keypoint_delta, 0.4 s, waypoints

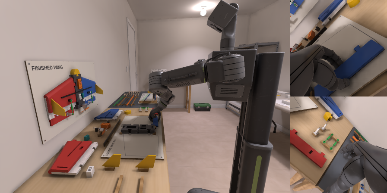R 129 324 1314, 1 100 0, -100 1 1, 81, tips 13 -14 102, 17 92 102, 4 93 104, -10 93 101, -24 92 83. L 62 404 968, 1 100 1, 99 -1 -10, 32, tips 13 -16 105, 20 -61 105, 6 -61 105, -8 -35 51, -18 -34 46. Base. Camera 426, -1 23 97, 100 3 0

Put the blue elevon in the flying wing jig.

R500500500t500500500i500500500m500500500r500500500l500501499 L500500500495501500504501499t500500500i500499500m500500500r500500500l500500500 B500500500
